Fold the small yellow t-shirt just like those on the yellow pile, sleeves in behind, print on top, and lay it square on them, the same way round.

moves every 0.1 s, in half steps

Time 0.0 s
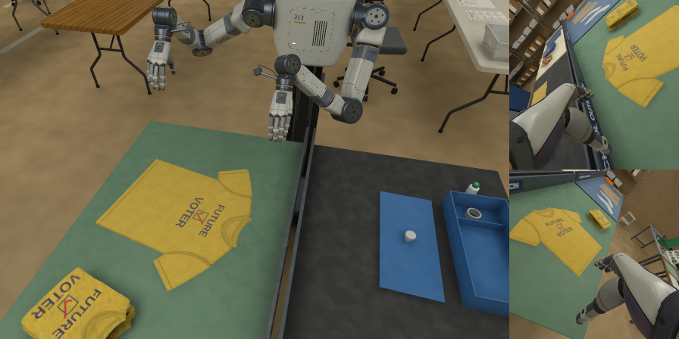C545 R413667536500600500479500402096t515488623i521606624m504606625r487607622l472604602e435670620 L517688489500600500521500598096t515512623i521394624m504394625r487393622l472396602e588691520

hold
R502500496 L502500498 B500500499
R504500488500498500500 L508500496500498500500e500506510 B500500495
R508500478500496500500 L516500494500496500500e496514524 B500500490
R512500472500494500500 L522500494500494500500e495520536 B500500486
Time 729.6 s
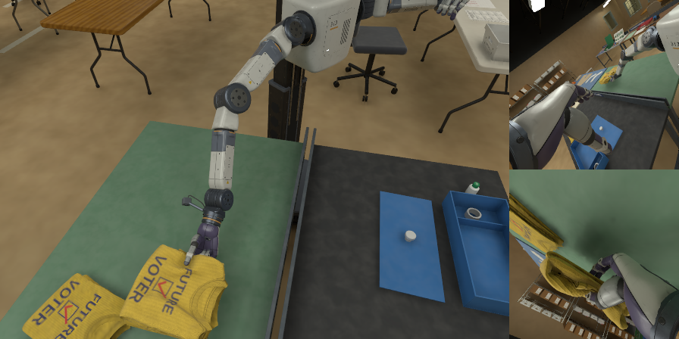C545 R452715365472475407493597475030t515530624i524576626m507576625r490542559l478540553e480651477 L655604531471592474571539559096t515512623i521395624m504394625r487393622l473399604e695619618

Re480502504 L500530500e500530500
Re480502504 L500532500e500532500
Re480504506 L500534500e500534500
Re480506506 L500536500e500538500
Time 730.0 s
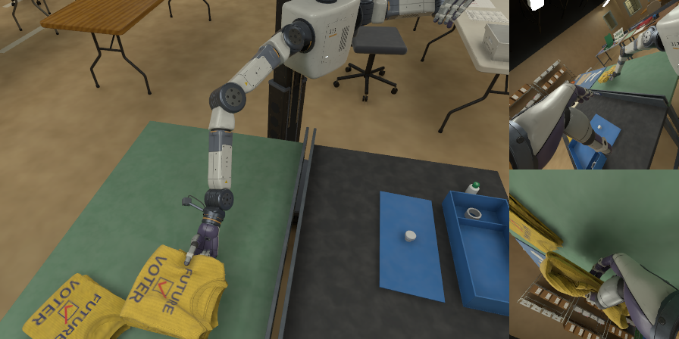C545 R452715366472475407493597476030t515530624i524576626m507576625r490542559l478540553e476651478 L655610531471592474571539559096t515512623i521395624m504394625r487393622l473399604e695625618

Re480508508 L500538502e500540500
Re480510510 L500540502e500542500
Re480512510 L500542500e500542500
Re480514512 L500544500e500544500
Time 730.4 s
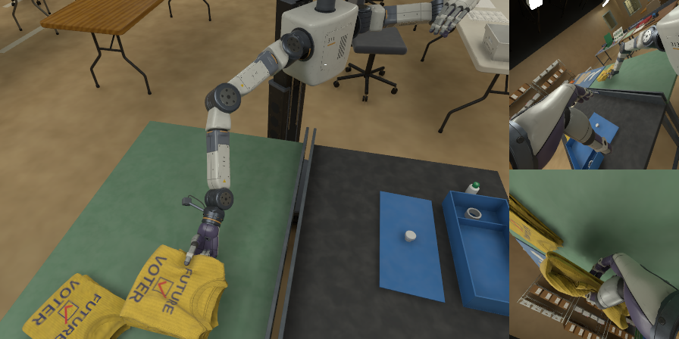C545 R452715366472475407493597476030t515530624i524576626m507576625r490542559l478540553e472653479 L655619531471592474571539559096t515512623i521395624m504394625r487393622l473399604e695634618

Re480518512 L502544500e500546500
Re482520514 L502544500e500546500
Re482520514 L500548502e500548500
Re484522514 L500550502e500548502
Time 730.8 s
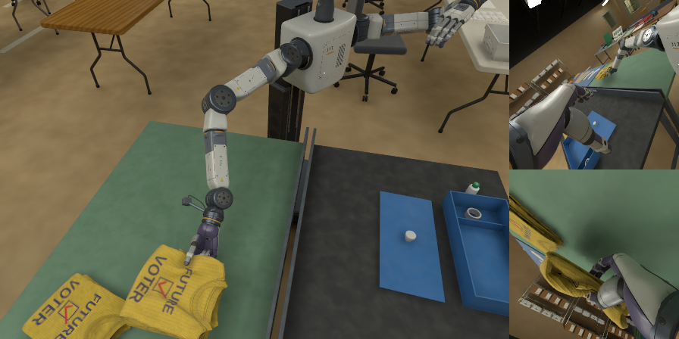C545 R452715366472475407493597476030t515530624i524576626m507576625r490542559l478540553e469657482 L655629531471592474571539559096t515512623i521395624m504394625r487393622l473399604e695643618

Re484524514 L500550500e500548502
Re484526514 L500550500e500546502
R500496500e486526514 L500550500e500548502
Re486526514 L500548500e500546502
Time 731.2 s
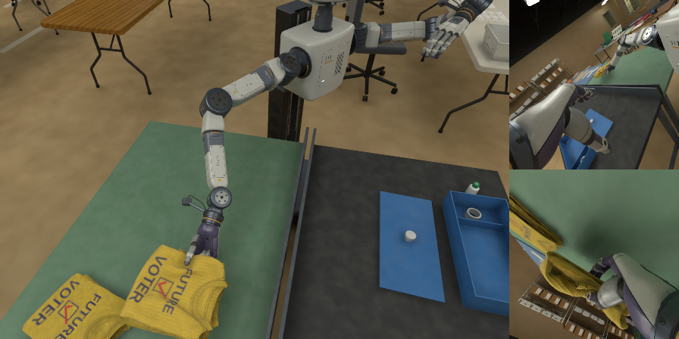C545 R452715366472475407493597476031t515530624i524576626m507576625r490542559l478540553e465662485 L655640531471592474571539559096t515512623i521395624m504394625r487393622l473399604e696653619

Re488526512 L500544500e500544500
Re490528512 L500542502e500542500
Re490530512 L500544502e500544500
Re490532512 L500544500e500544500
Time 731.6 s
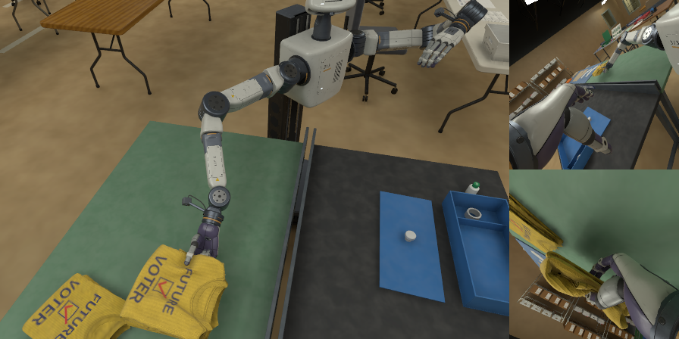C545 R452715366472475407493597476030t515530624i524576626m507576625r490542559l478540553e463667488 L655649531471592474571539559096t515512623i521395624m504394625r487393622l473399604e696662619

Re490534512 L500546500e500546500
Re490536512 L500546500e500548498
Re492536512 L500546500e500546498
Re492536510 L500544500e500546498
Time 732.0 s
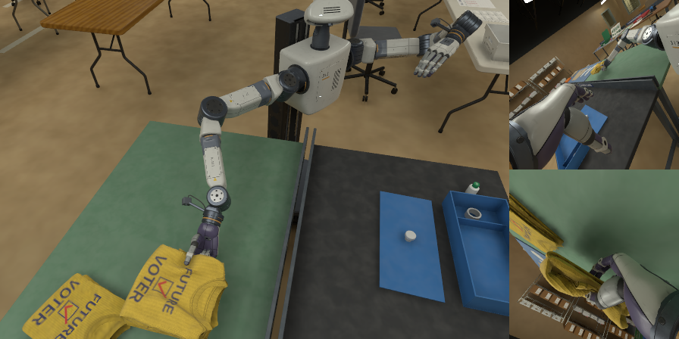C545 R452715366472475407493597476030t515530624i524576626m507576625r490542559l478540553e461674491 L655657531471592474571539559096t515512623i521395624m504394625r487393622l473399604e696672618

Re494536510 L500544500e500544500
R500498500e494536510 L500540500e500544498
Re494538508 L500540502e500544498
Re496536508 L500538502e500542498
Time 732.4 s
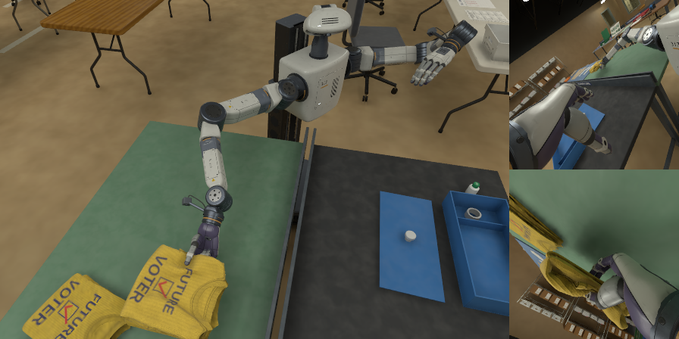C545 R452715366472475407493597476030t515530624i524576626m507576625r490542559l478540553e459682493 L655666531471592474571539559096t515512623i521395624m504394625r487393622l473399604e695681618

Re496532506 L502536500e500538500
Re498530504 L502534500e502534498
Re498526504 L500532500e500530500
Re498524502 L500530502e500528502
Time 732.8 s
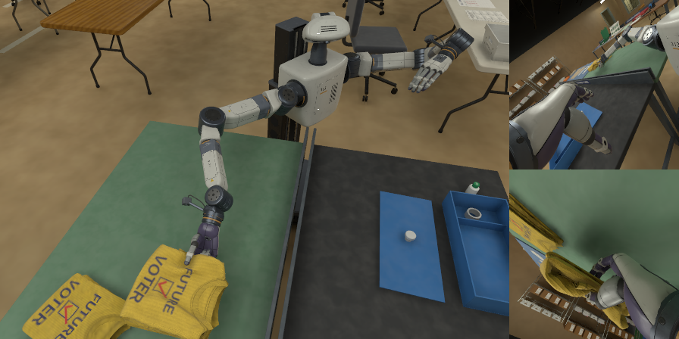C545 R452715366472475407493597475030t515530624i524576626m507576625r490542559l478540553e458688494 L655673531471592474571539559096t515512623i521395624m504394625r487393622l473399604e695688618

R500502500e498524502 L500528502e500528502
Re498520502 L500524500e500524500
Re500518502 L500522500e500522500
L500518500e500520500
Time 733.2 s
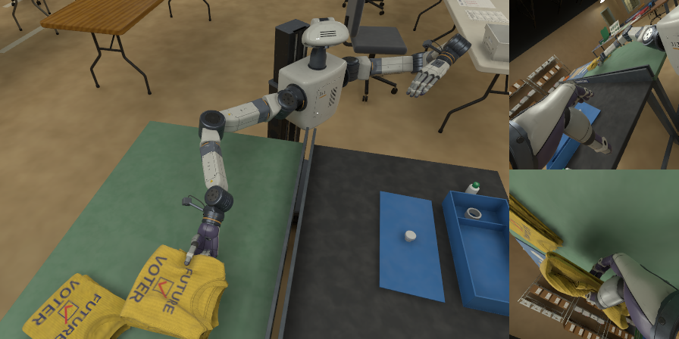C545 R452715366472475407493597476030t515530624i524576626m507576625r490542559l478540553e458692495 L655678531471592474571539559096t515512623i521395624m504394625r487393622l473399604e695693618

L500516500e500516500
L500512500e500512500
L500510502
R500500500 L500506502
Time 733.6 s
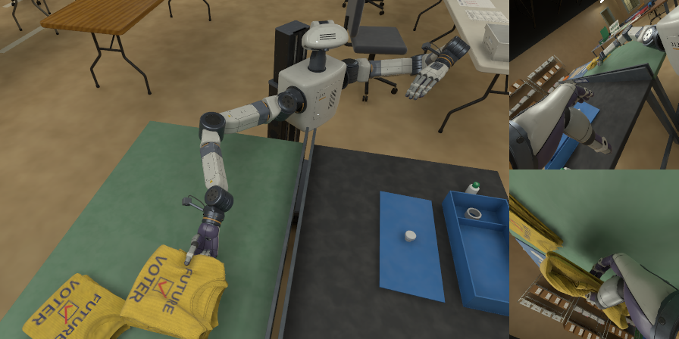C545 R452715366472475407493597476030t515530624i524576626m507576625r490542559l478540553e458694495 L655680531471592475571539559096t515512623i521395624m504394625r487393622l473399604e695696618

L502504500
hold
L500502500
hold
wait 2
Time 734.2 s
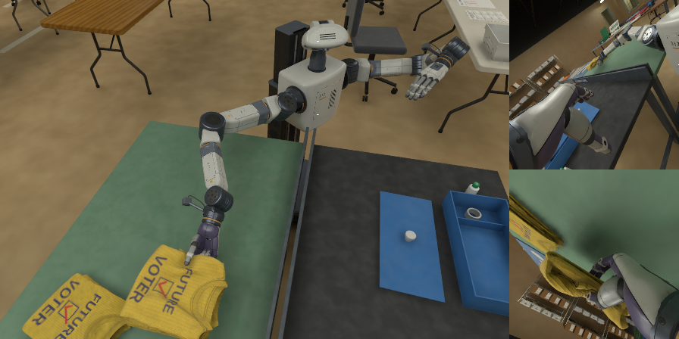C545 R452715366472475407493597476030t515530624i524576626m507576625r490542559l478540553e458694495 L655681531471592474571539559096t515512623i521395624m504394625r487393622l473399604e695696618

hold
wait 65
R492498500498502500500
R486498502
R482500504
